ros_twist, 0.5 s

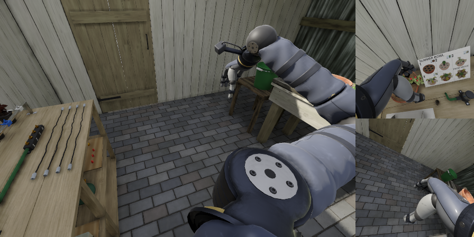R 254 -632 379, 4 4 -100, 58 -82 -1, 86, tips 15 -4 124, 21 97 126, 4 97 125, -13 98 122, -28 98 106. L 536 379 469, 31 -15 -94, -43 -90 0, 72, tips 15 -4 125, 21 -90 126, 4 -90 125, -12 -91 122, -27 -92 108. Base. Head -55 38. Camera 100 -71 660, 45 -64 -62, -82 -58 0

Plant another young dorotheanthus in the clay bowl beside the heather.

right_twist: {linear: {x: 0.000, y: 0.000, z: -0.021}, angular: {x: 0.00, y: 0.00, z: 0.00}}
right_gripper: {position: 0.086}
right_thumb: {thumb_x: 0.000, thumb_y: 0.000, thumb_z: 0.000}
right_index: {index_x: 0.000, index_y: 0.000, index_z: 0.000}
right_middle: {middle_x: 0.000, middle_y: 0.000, middle_z: 0.000}
right_ring: {ring_x: 0.000, ring_y: 0.000, ring_z: 0.000}
right_little: {little_x: 0.000, little_y: 0.000, little_z: 0.000}
left_twist: {linear: {x: 0.001, y: 0.000, z: -0.019}, angular: {x: 0.00, y: 0.00, z: 0.00}}
left_gripper: {position: 0.072}
left_thumb: {thumb_x: 0.000, thumb_y: 0.000, thumb_z: 0.000}
left_index: {index_x: 0.000, index_y: 0.000, index_z: 0.000}
left_middle: {middle_x: 0.000, middle_y: 0.000, middle_z: 0.000}
left_ring: {ring_x: 0.000, ring_y: 0.000, ring_z: 0.000}
left_little: {little_x: 0.000, little_y: 0.000, little_z: 0.000}
cmd_vel: {linear: {x: 0.000, y: 0.000}, angular: {z: 0.000}}
head: {pan: 0.00, tilt: 0.00}
